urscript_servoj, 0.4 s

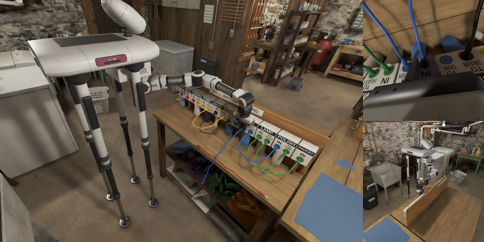R joints 37 99 94 63 96 93 81, 543 -601 1003, 29 0 -96, 0 100 0, 24. Torso joints 669. Base. Camera -282 -943 1625, 55 59 -59, 75 -66 4
servoj([0.6379, 1.7346, 1.6363, 1.1035, 1.6819, 1.6303, 1.4107])
rq_move(198)
set_torso([0.669])
set_base([0.000, 0.000, 0.0000])

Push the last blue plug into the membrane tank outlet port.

servoj([0.6563, 1.7657, 1.6076, 1.1005, 1.6415, 1.6822, 1.3472])
rq_move(143)
set_base([0.000, 0.000, 0.0002])
